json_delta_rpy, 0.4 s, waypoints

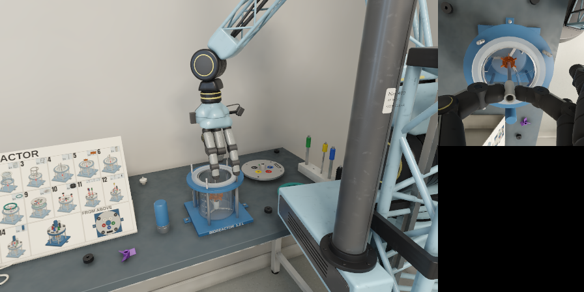R 360 365 199, -3 0 -100, -98 -17 3, 9, tips 0 -19 157, 30 95 177, 0 13 159, -30 94 176. Base. Camera -378 473 535, 92 -15 -37, -18 -98 -4

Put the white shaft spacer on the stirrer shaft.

{"arm": {"position": {"x": -0.2, "y": 0.2, "z": -37.9}, "grip": 0.00, "thumb": {"thumb_x": 0.0, "thumb_y": 4.1, "thumb_z": -1.7}, "index": {"index_x": 0.0, "index_y": -0.1, "index_z": 0.1}, "middle": {"middle_x": 0.0, "middle_y": -7.0, "middle_z": -3.3}, "ring": {"ring_x": 0.0, "ring_y": 0.1, "ring_z": -0.1}}}
